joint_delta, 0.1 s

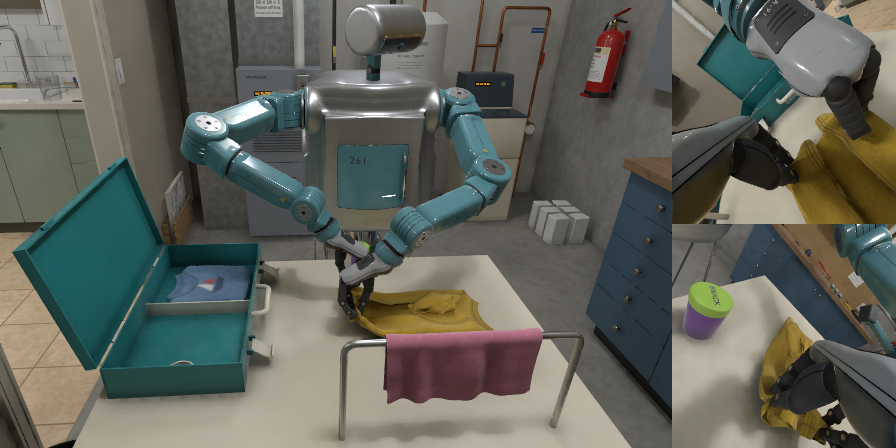R joints 98 41 -118 112 85 -29 -16, 419 -90 871, 7 -4 -100, 11 99 -3, 0, tips 13 38 125, 21 47 125, 4 50 125. L joints 75 5 -82 63 86 -49 -36, 527 -91 871, 8 -3 -100, -9 100 -4, 1, tips 14 -36 126, 21 -52 126, 4 -52 126. Torso joints 308. Base. Camera 1320 -206 1477, -89 8 -45, 8 100 1

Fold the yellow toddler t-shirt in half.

R519479510507499479537501t506536483i498479490m500491494 L511534507540511490508499t506462482i498524488m501512493 T501 B500500500
